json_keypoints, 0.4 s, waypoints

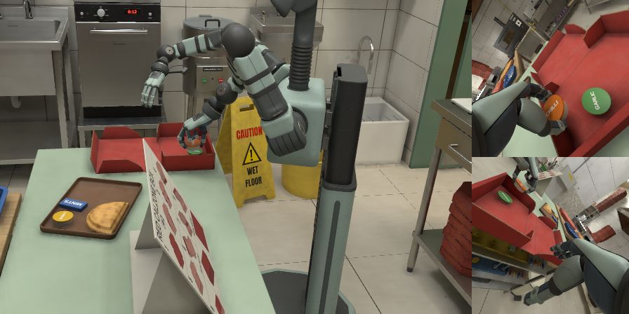R 567 -186 957, 4 20 -98, 15 97 21, 81, tips 12 -11 103, 18 89 104, 3 89 105, -11 90 102. L 366 79 934, 1 1 -100, -95 -32 -1, 40, tips 12 -14 104, 20 -67 105, 5 -66 105, -9 -36 47. Base. Camera 42 1640 1674, 11 -89 -44, -99 -14 5
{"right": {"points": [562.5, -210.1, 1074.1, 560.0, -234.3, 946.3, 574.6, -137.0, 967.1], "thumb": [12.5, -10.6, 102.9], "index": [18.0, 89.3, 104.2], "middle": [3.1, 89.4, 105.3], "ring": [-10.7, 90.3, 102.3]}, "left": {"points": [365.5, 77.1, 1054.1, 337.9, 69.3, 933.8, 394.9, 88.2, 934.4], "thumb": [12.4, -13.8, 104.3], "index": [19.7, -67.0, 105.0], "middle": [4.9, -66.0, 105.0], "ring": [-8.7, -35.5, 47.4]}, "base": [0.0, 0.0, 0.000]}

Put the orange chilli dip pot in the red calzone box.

{"right": {"points": [562.6, -209.4, 1073.6, 559.8, -233.8, 945.8, 575.4, -136.6, 966.5], "thumb": [12.5, -9.8, 103.4], "index": [17.9, 89.1, 104.4], "middle": [3.2, 88.5, 105.1], "ring": [-10.6, 89.4, 102.3]}, "left": {"points": [365.3, 77.6, 1000.0, 344.1, 71.4, 879.8, 387.6, 85.9, 880.1], "thumb": [13.3, -25.2, 102.7], "index": [19.0, -59.8, 104.4], "middle": [4.9, -59.7, 103.8], "ring": [-8.6, -36.0, 46.9]}, "base": [0.0, 0.0, -0.001]}
